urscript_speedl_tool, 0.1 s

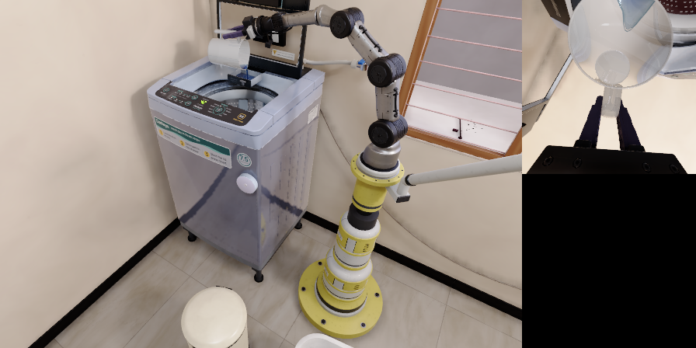R -136 411 1337, -85 30 43, -34 31 -89, 22. Camera 1574, 0 65 76, 100 1 0

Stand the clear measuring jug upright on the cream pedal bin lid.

speedl(in_tool([0.001, -0.008, -0.035, 0.08, -0.22, -0.01]), a=5)
rq_move(255)
